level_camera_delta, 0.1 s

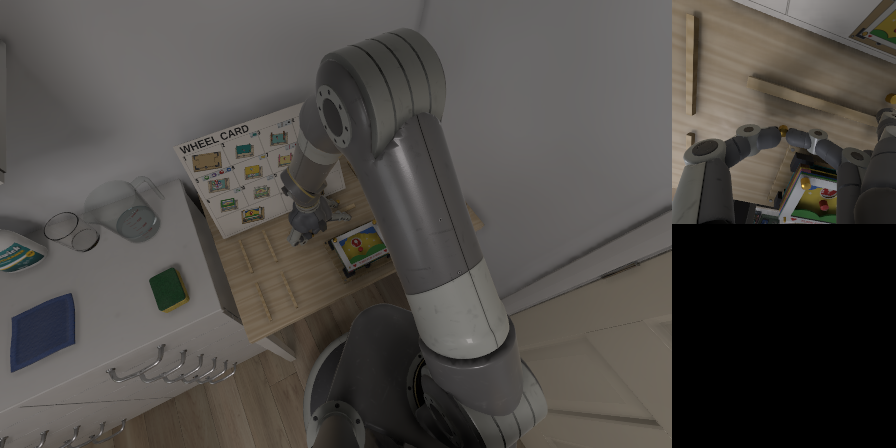R -71 832 405, 0 100 1, 75 0 66, 5, tips 0 -16 158, 30 117 163, 0 12 160, -30 116 164. Base. Head 20 62. Camera 861, 0 88 47, 100 0 0

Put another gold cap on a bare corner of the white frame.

R511466488500508500497t500502499i500499500m500498499r500501500 B500500500
